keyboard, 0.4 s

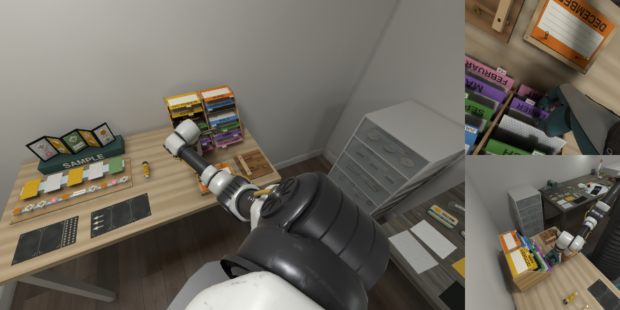R -170 644 648, -20 47 86, 10 88 -46, 13, tips 15 33 124, 23 60 125, 7 61 125, -10 40 66, -21 40 59. Base. Head -55 48. Camera 710, 0 74 67, 100 0 0

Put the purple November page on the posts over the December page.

> r1 x9 thumb 0 6 1 index 1 -4 0 middle 0 -5 0
